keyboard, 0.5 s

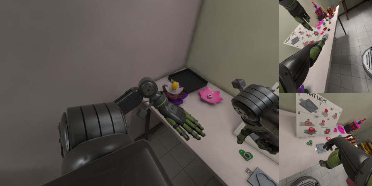R 364 425 209, 1 100 0, 99 -1 -12, 46, tips 15 16 124, 24 77 125, 6 78 125, -10 40 66, -21 39 60. L 142 504 293, 13 99 -8, -89 16 42, 28, tips 56 -104 74, 26 -140 101, 5 -154 102, -18 -145 97, -39 -120 88. Base. Head 64 44. Camera 1424, 0 70 72, 100 0 0

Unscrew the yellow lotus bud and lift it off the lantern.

R> d1 w1 L> d1 thumb 1 0 0 B 83 3 13.5
